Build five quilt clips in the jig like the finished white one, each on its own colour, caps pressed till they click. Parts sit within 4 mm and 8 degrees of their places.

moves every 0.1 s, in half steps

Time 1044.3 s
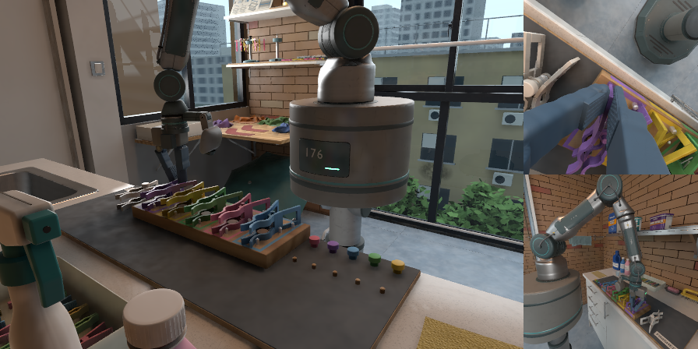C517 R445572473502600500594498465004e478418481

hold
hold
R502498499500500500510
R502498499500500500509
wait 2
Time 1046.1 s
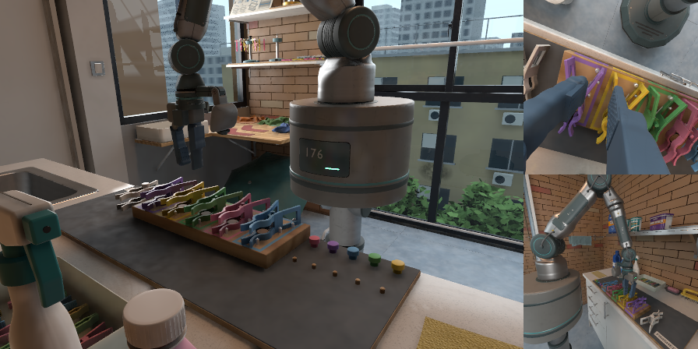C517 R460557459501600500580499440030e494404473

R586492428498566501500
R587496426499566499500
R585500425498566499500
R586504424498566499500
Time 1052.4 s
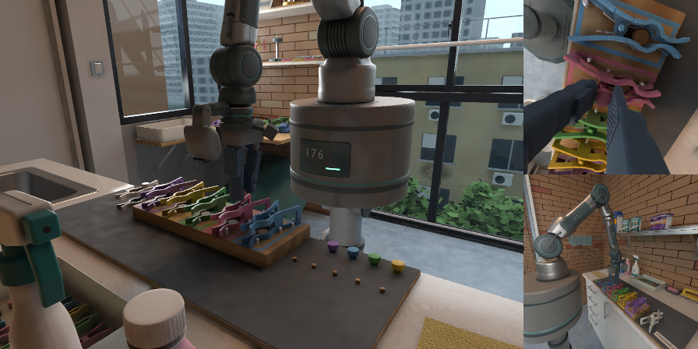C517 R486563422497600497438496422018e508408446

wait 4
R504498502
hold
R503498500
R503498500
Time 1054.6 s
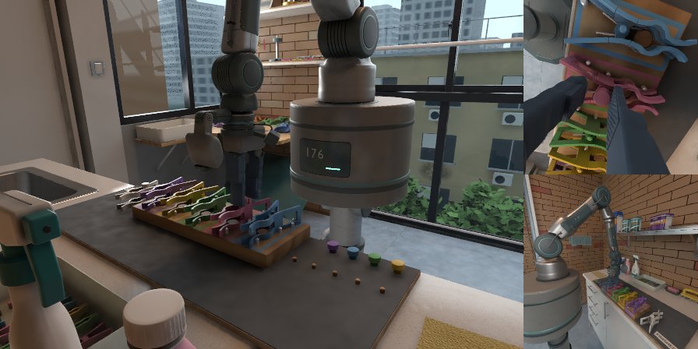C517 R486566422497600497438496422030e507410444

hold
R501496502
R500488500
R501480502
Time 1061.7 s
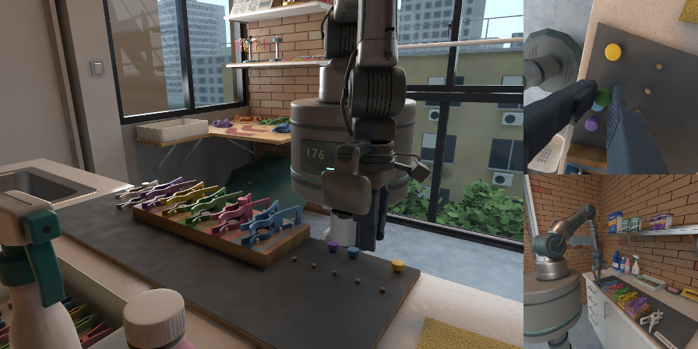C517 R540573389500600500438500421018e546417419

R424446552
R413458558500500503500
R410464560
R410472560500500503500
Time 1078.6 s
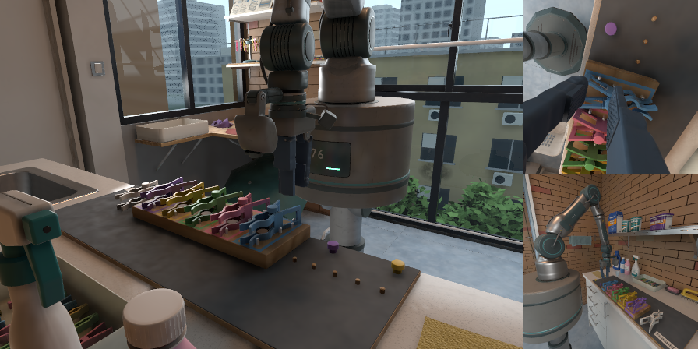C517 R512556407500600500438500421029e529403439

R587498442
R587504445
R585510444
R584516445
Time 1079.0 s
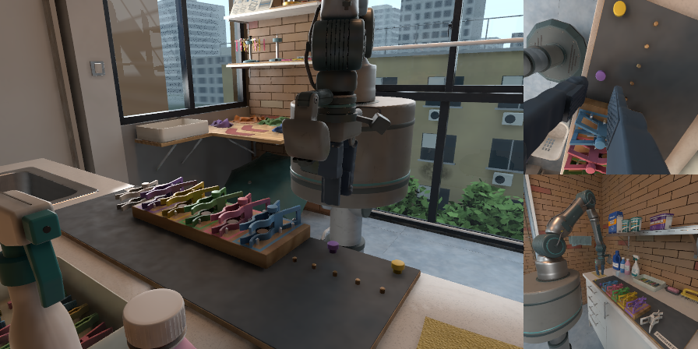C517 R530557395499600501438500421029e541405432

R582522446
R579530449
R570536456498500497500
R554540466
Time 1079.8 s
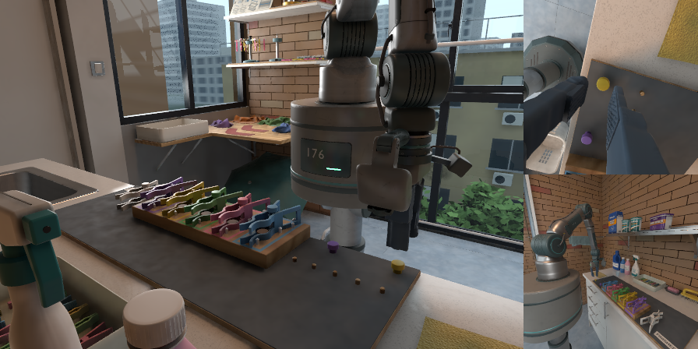C517 R552571380500600500438500421029e554418418

R500504503
hold
hold
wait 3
R498496504
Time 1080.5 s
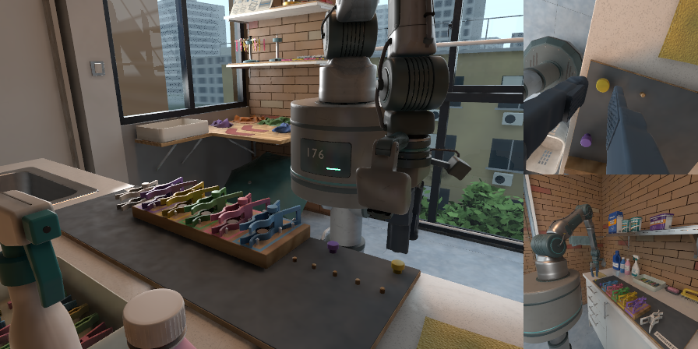C517 R552571380500600500438500421029e554419418

hold
hold
R500498503
hold
R498506501
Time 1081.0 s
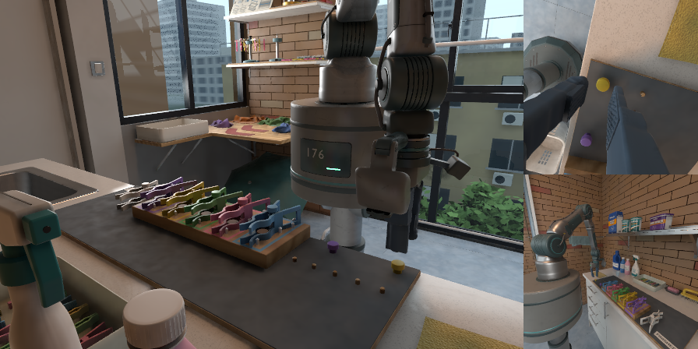C517 R552571380500600500438500421029e554418418

R498518501
R497530502
R498538504501502502500
R501538504
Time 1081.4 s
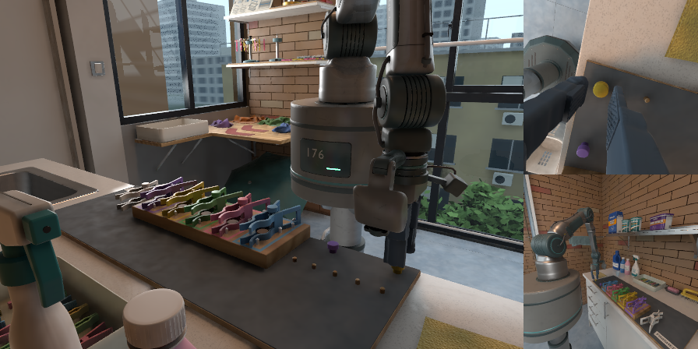C517 R551579380500600501438500422029e554424414

R502528503500500500500
R501514504
R499506506
R501502504
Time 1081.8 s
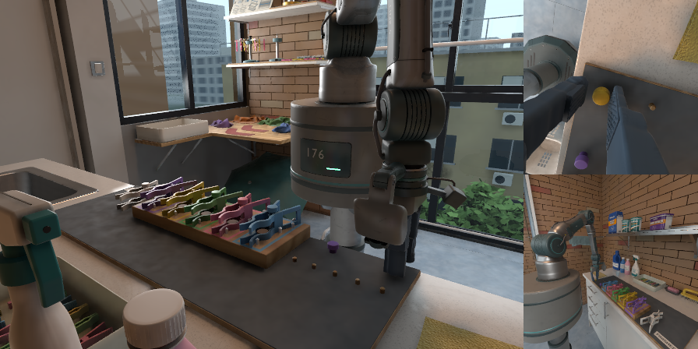C517 R552582380500600501438501422029e554427412

hold
hold
R500498503500500500470
hold
hold
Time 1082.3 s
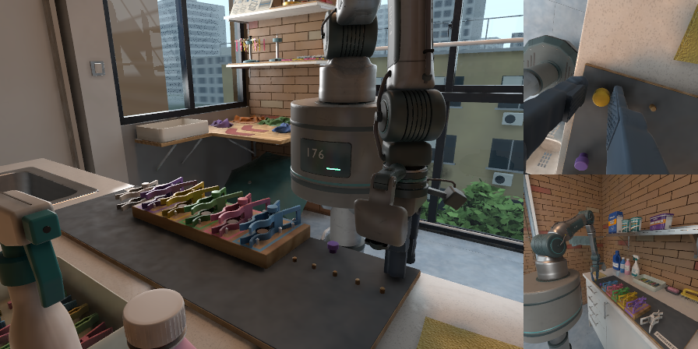C517 R552583380500600501438501422025e554428412

hold
hold
hold
R500494503
R500484503
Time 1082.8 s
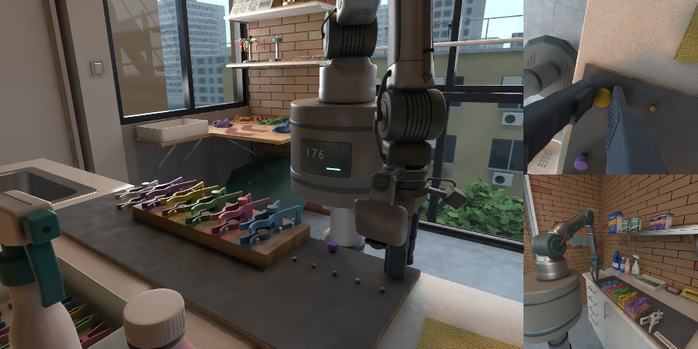C517 R552582380500600501438501422018e554427412

R497472505
R484452515
R465438527
R445438540
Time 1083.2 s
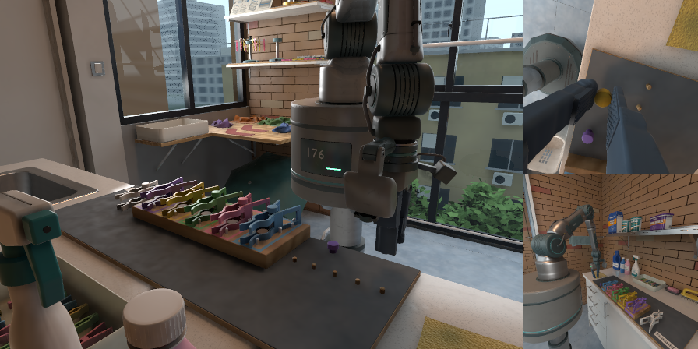C517 R547572384500600500438500422018e552419417

R428448551
R418458557498500501500
R414464559
R416470561
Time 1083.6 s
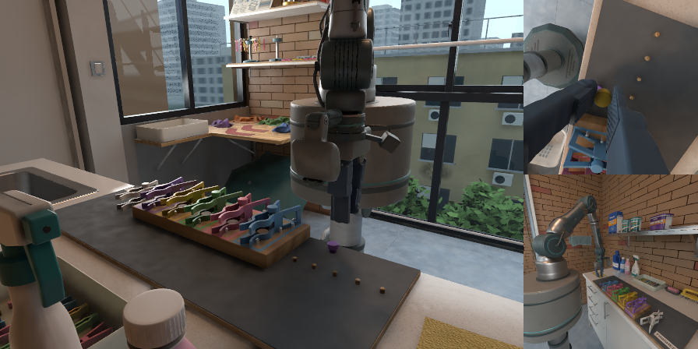C517 R530563395500600499438499422018e540410427

R414476559
R413480561500500503500
R411482562
R411484562500500503500
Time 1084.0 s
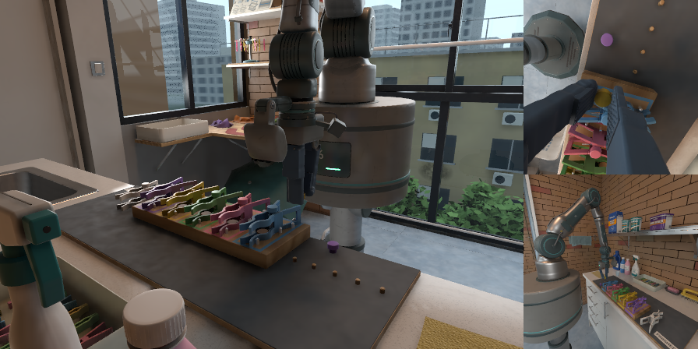C517 R512559408500600498438499422018e528405436

R411486562
R411488562500500503500
R411490562
R411492562
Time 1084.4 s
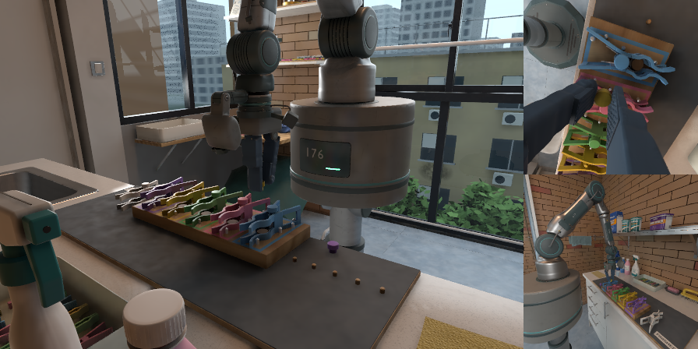C517 R493557421499600498438498422018e516403446

R411494562
R411498562500500503500
R411500562
R410502560
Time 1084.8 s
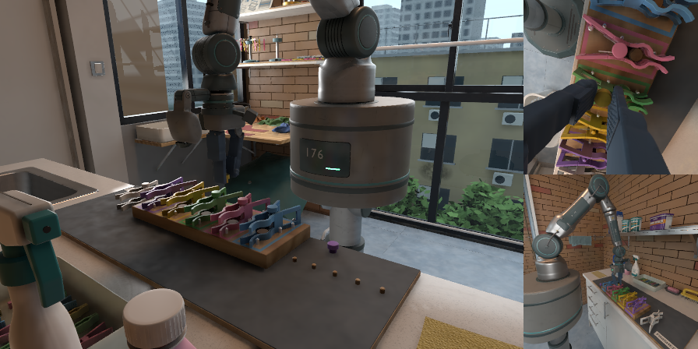C517 R474557434499600497438497422018e505403456

R413506561
R421512554500500503500
R432516546
R453516534
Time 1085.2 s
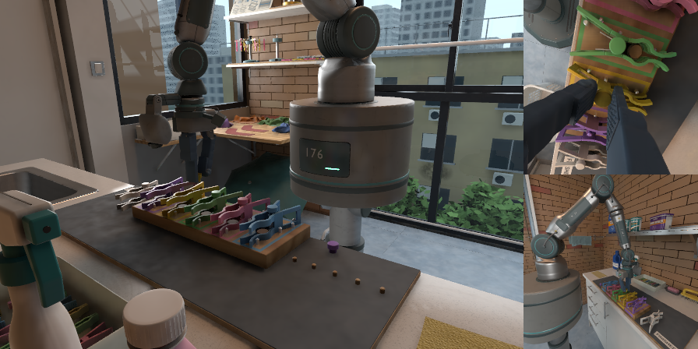C517 R458560445498600496438496422018e494407464

R470514521
R487512510
R497508502
R501504502
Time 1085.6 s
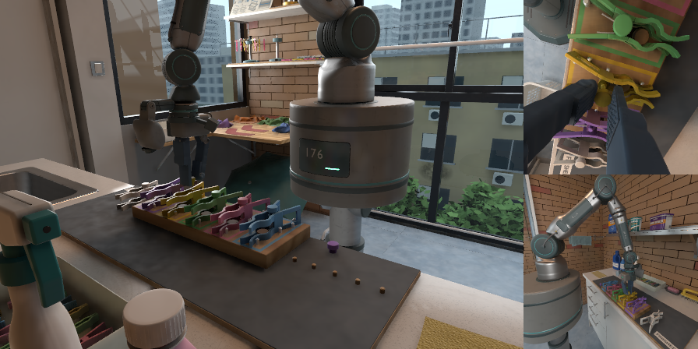C517 R455563446498600497438496422018e491410465

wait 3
R503498500
hold
R506498498
hold
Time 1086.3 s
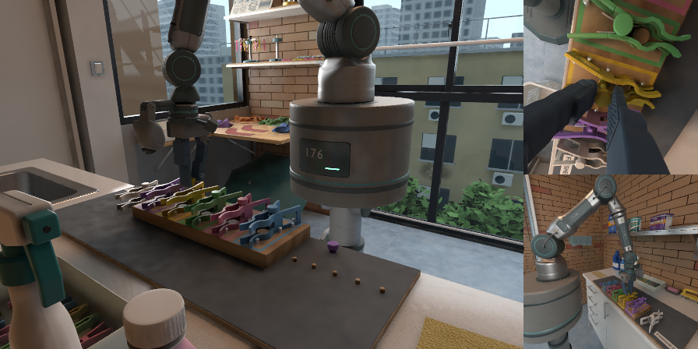C517 R455563446498600497438496422018e490410465

hold
hold
R506504501
R507510499
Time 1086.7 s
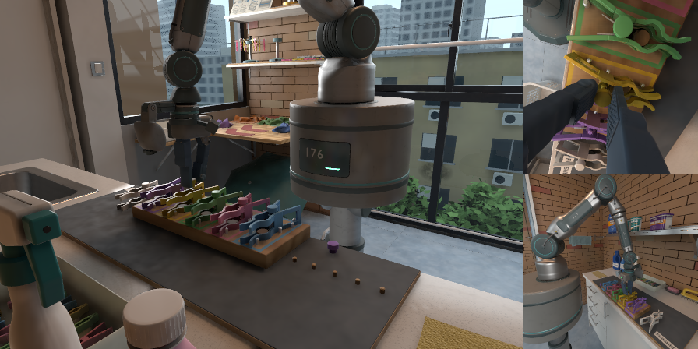C517 R456564446498600497438496422018e490411465

R507514499
R504510499
R503506500
R503504500
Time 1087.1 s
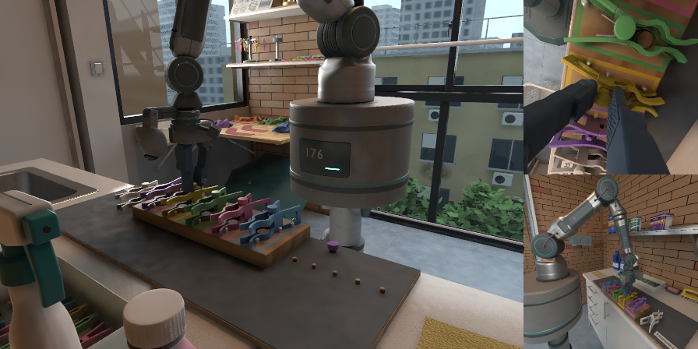C517 R456566446498600497438496422018e489413464

hold
R503502500
hold
hold
R503502500500500500511
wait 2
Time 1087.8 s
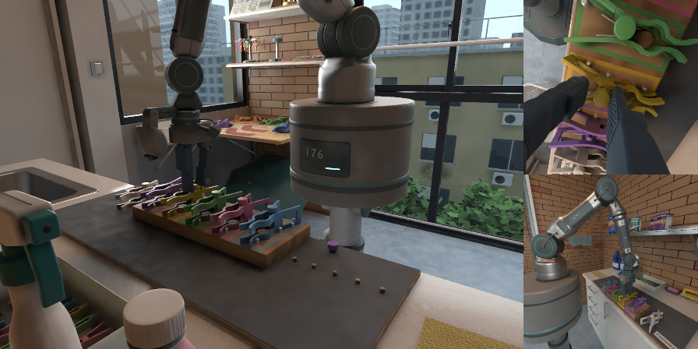C517 R456566446498600497438496422029e489413464

hold
R503498500
R502490499
R503482500
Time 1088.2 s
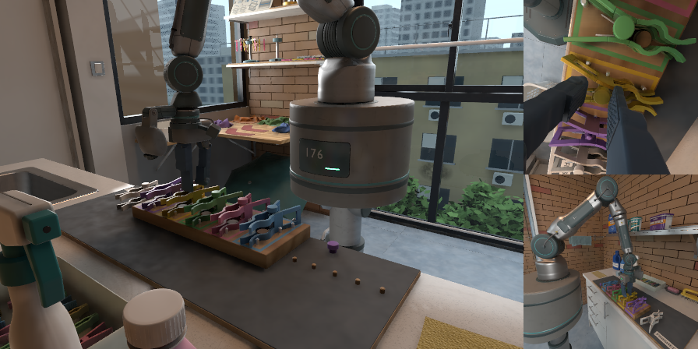C517 R456566446498600497438496422029e489412464

R505476503
R510480510504500499500
R516490518506500495500
R516500518505500496500
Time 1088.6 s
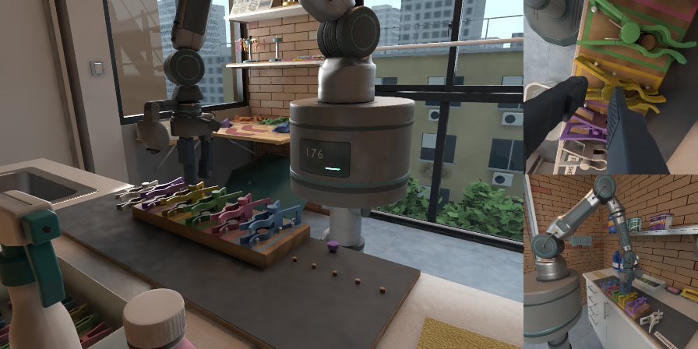C517 R458563448500600499438499421029e491410465

R510508513503500498500
R507512505
R504516502
R504522502
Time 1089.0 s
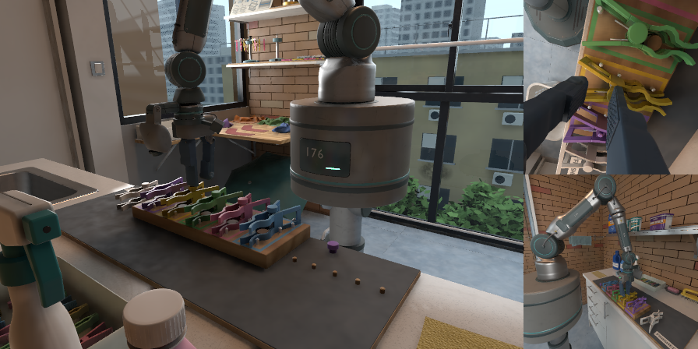C517 R458564449500600500438500421029e490410465

R504526502
R504528502
hold
hold
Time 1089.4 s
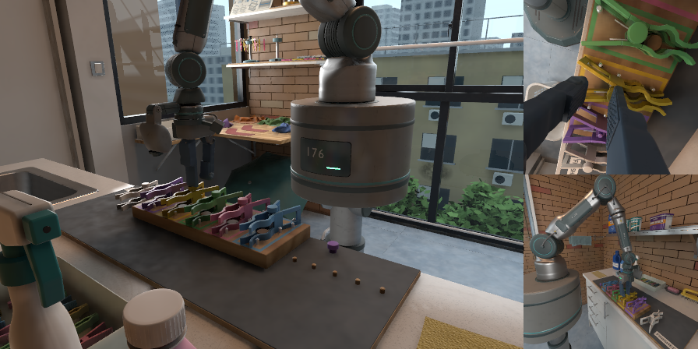C517 R458564449500600500438499421029e490411465

R504516502
R506502501
R508480501
R513458497
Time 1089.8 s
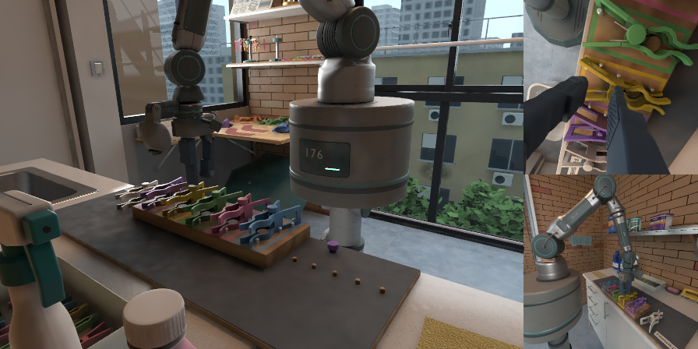C517 R459562449501600500438501421029e491410465

R534452481
R559464465
R576478448
R584486439
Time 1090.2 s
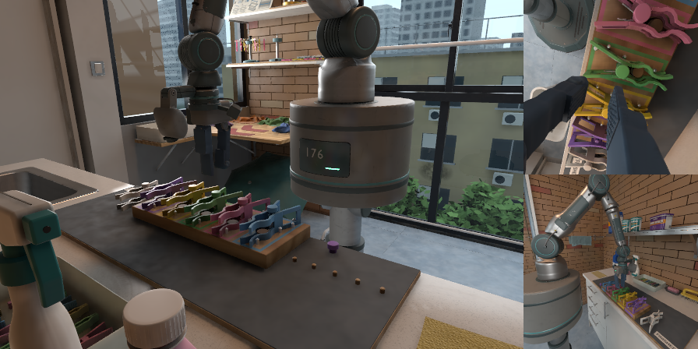C517 R471555441500600501438500421029e501403462

R590492437
R590496437
R592502439
R590504437
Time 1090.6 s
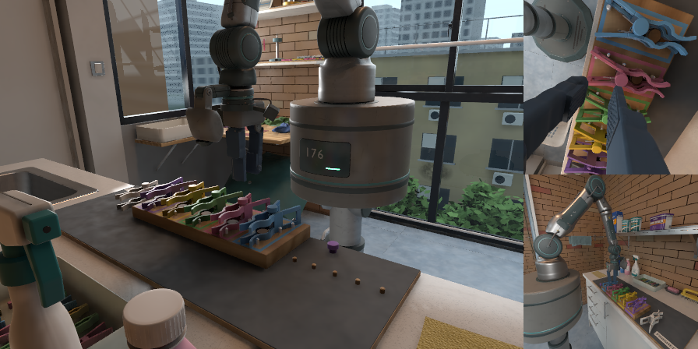C517 R490555427500600501438501421029e512401452

R590508437
R589510435
R589514438
R589518438
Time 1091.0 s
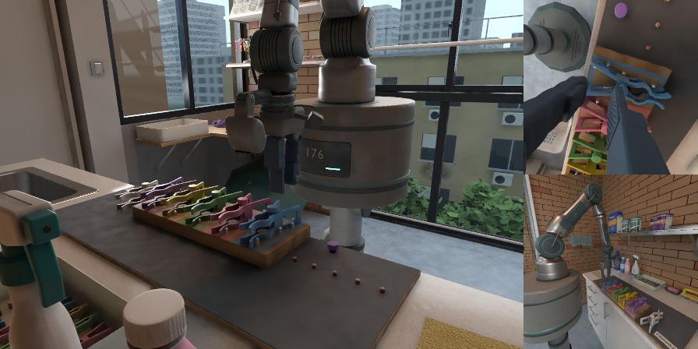C517 R508558414499600501438501421029e523403442

R586524438
R583530440
R575536447
R562540456
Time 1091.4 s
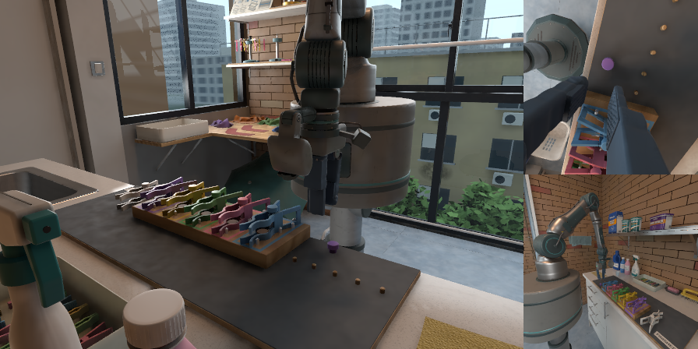C517 R525565401499600501438501421029e534408430

R541538471
R522530486
R509520495
R503512500
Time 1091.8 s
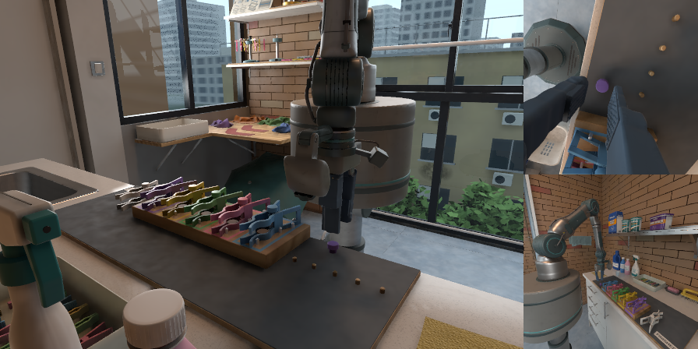C517 R529571398500600501438501421029e537414424

hold
R500500503
hold
hold
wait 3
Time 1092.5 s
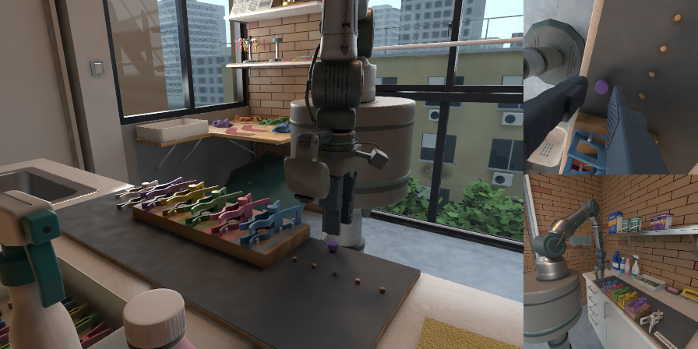C517 R529572398500600501438501421029e537415423

R497498505
hold
hold
hold
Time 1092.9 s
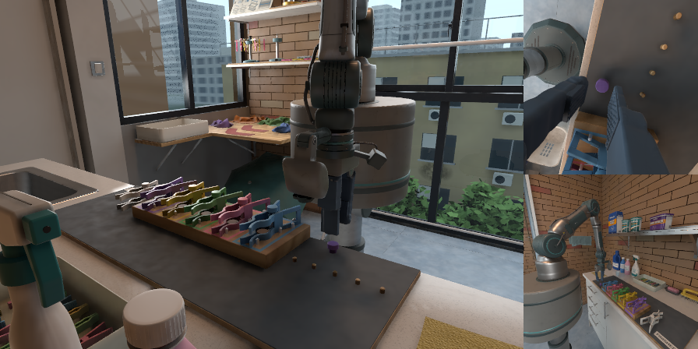C517 R529572398500600501438501421029e537415423

R498510504
R497524505
R495536504499500498500
R497538502
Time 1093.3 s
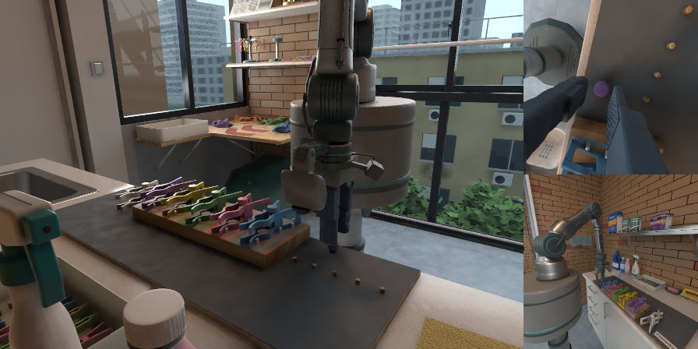C517 R528578399501600501438501421029e535419420

R500530503
R502518506
R502508506
R501504504
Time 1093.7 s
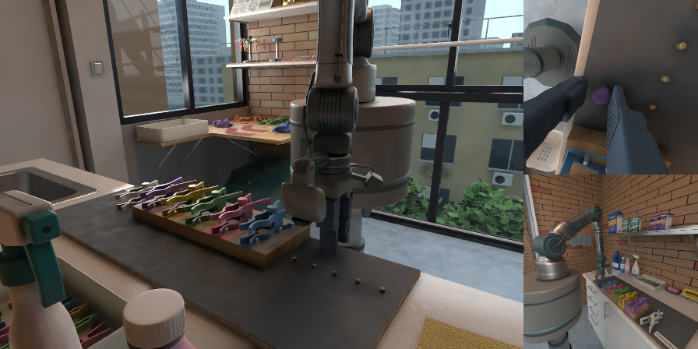C517 R528582399501600500438501421029e534423418

R500502503
hold
hold
R500498503500500500470
hold
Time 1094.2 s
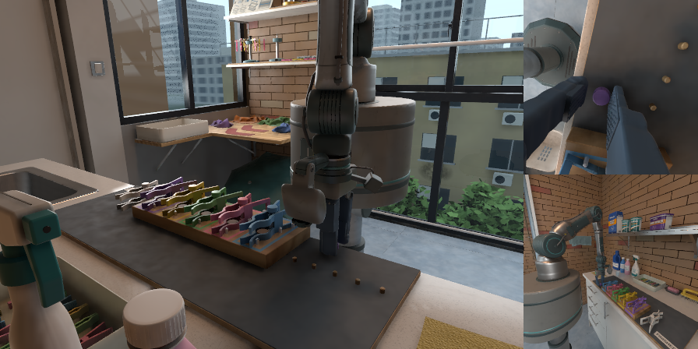C517 R528582399501600500438501421029e534424417

hold
hold
hold
hold
R500494503
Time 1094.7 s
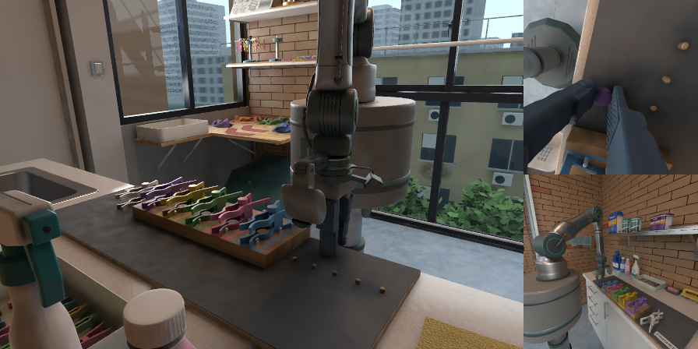C517 R528582399501600500438501421018e534424417

R500484503
R501468504
R499448506
R492432509
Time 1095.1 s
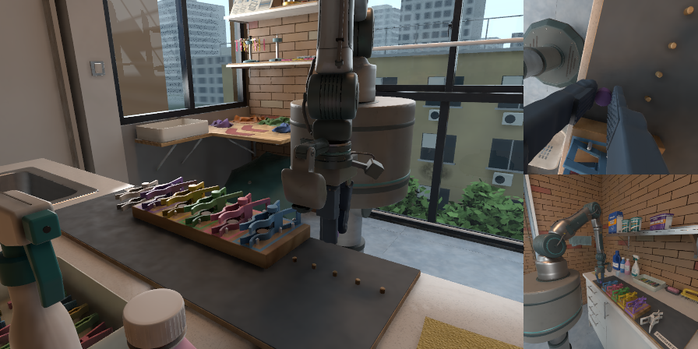C517 R528574399500600500438500421018e535419421

R466432524
R441440541
R420454554498502501500
R413464560
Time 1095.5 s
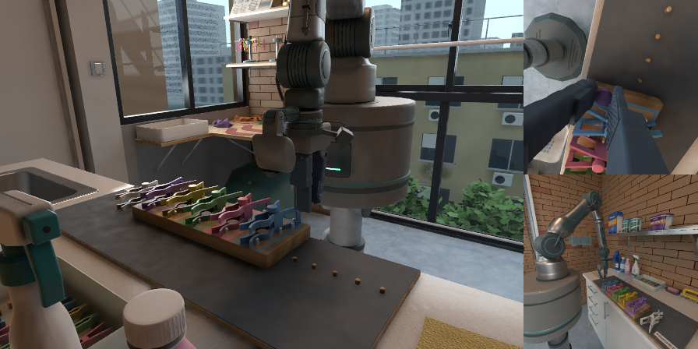C517 R515563408501600499438500422018e529408433

R410472563
R407476563
R407482566500500503500
R406486564
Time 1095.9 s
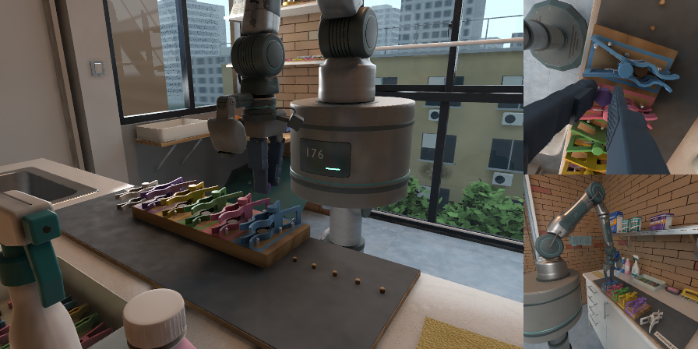C517 R496559421500600498438499422018e517404445

R406488564500500503500
R406490564
R406492564500500503500
R407496563
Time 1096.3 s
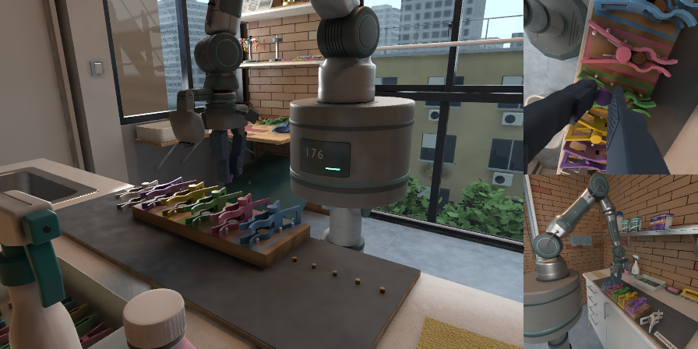C517 R476557434500600497438498422018e505403456

R407498563
R407500563501500504500
R407504563
R409506562
